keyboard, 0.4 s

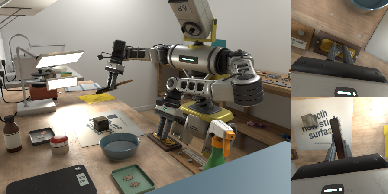R -180 285 1151, -24 96 -17, -59 -1 80, 24. L 67 411 844, -26 94 -21, -62 0 78, 21. Base. Camera 1324, 0 29 96, 100 0 0

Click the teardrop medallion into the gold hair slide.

R> x24 L> s1 z15
